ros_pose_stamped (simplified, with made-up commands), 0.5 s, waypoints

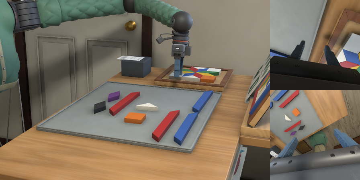R 774 -78 448, 0 0 -100, 0 -100 0, 110. L 755 488 75, 3 -11 -99, -39 91 -12, 59. Camera 1659 -901 508, -60 74 -29, 77 63 0
right_pose: {position: {x: 0.7743, y: -0.0782, z: 0.4483}, orientation: {x: 1.000, y: 0.000, z: -0.001, w: 0.001}}
right_gripper: {position: 0.1100}
left_pose: {position: {x: 0.7551, y: 0.4879, z: 0.0748}, orientation: {x: -0.198, y: 0.978, z: -0.058, w: 0.006}}
left_gripper: {position: 0.0588}

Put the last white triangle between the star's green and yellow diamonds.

right_pose: {position: {x: 0.7744, y: -0.0784, z: 0.4483}, orientation: {x: 1.000, y: 0.000, z: 0.000, w: 0.001}}
left_pose: {position: {x: 0.7944, y: 0.2993, z: 0.0746}, orientation: {x: -0.221, y: 0.975, z: -0.023, w: 0.001}}
